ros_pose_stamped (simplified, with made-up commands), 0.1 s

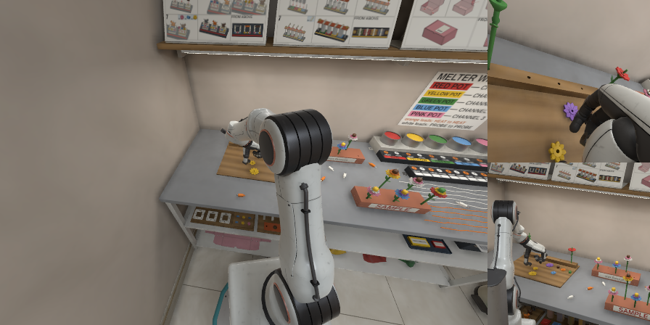R 681 16 44, 0 0 -100, 61 -79 0, 32, tips 23 30 159, 23 103 160, 9 62 105, -14 57 94, -30 55 85. Base. Camera 23 147 688, 70 -8 -71, -12 -99 0
pose: {position: {x: 0.6810, y: 0.0163, z: 0.0440}, orientation: {x: -0.946, y: -0.324, z: 0.002, w: 0.000}}
gripper: {position: 0.0315}
thumb: {thumb_x: 0.0226, thumb_y: 0.0297, thumb_z: 0.1586}
index: {index_x: 0.0229, index_y: 0.1032, index_z: 0.1602}
middle: {middle_x: 0.0092, middle_y: 0.0620, middle_z: 0.1052}
ring: {ring_x: -0.0138, ring_y: 0.0570, ring_z: 0.0938}
little: {little_x: -0.0301, little_y: 0.0555, little_z: 0.0846}
base: {forward: 0.0000, left: 0.0000, turn_left: 0.000}

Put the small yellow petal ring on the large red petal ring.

pose: {position: {x: 0.6818, y: 0.0158, z: 0.0380}, orientation: {x: -0.943, y: -0.333, z: 0.002, w: 0.000}}
gripper: {position: 0.0274}
thumb: {thumb_x: 0.0236, thumb_y: 0.0347, thumb_z: 0.1546}
index: {index_x: 0.0239, index_y: 0.0982, index_z: 0.1562}
middle: {middle_x: 0.0093, middle_y: 0.0620, middle_z: 0.1048}
ring: {ring_x: -0.0139, ring_y: 0.0565, ring_z: 0.0934}
little: {little_x: -0.0298, little_y: 0.0555, little_z: 0.0846}
base: {forward: 0.0002, left: 0.0002, turn_left: 0.000}
